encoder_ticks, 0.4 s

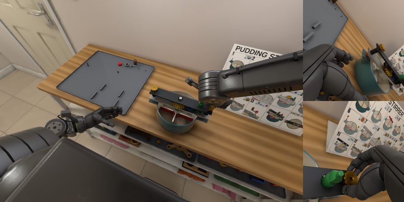R joints 120 10 -131 115 75 -73 137, 472 -60 160, -1 0 -100, 83 -55 0, 23, tips 11 21 105, 20 57 105, 5 56 105, -8 34 48, -18 35 43. L joints -44 13 36 128 104 -58 30, 299 266 126, 29 -96 -3, -89 -29 36, 81, tips 13 10 103, 18 -89 104, 3 -90 105, -11 -90 102, -24 -88 86. Torso joints 778. Base. Camera 119 32 589, 54 24 -81, 41 -91 0
3409,2159,562,3353,2907,1219,3609,23,11,21,105,20,57,105,5,56,105,-8,34,48,-18,35,43,1549,2200,2461,3506,3229,1387,2389,81,13,10,103,18,-89,104,3,-90,105,-11,-90,102,-24,-88,86,778,0,0,2048

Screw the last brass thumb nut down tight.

3378,2367,568,3455,2630,1454,3175,26,13,21,104,20,56,105,5,55,105,-8,34,56,-17,33,50,1549,2200,2461,3506,3228,1388,2390,81,13,10,103,18,-89,104,3,-90,105,-11,-90,102,-24,-88,86,778,0,0,2048
